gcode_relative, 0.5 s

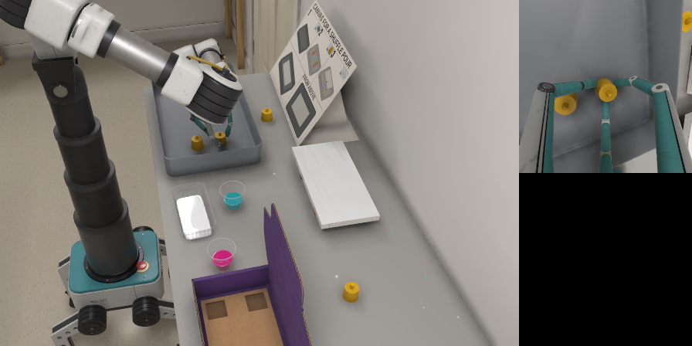R 386 47 22, 29 8 -96, 77 -61 18, 35, tips 0 -23 199, 20 11 199, -22 13 199. Base. Camera 261 -1229 1044, 14 73 -67, 98 -19 0

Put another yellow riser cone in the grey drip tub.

G91 G1 X-0.1 Y-0.2 Z4.0 A0.0 B0.0 C0.0 S52.6
M100 (thumb) 0.0 -7.5 0.0
M100 (index) 6.6 4.5 0.0
M100 (middle) -6.6 3.9 0.0
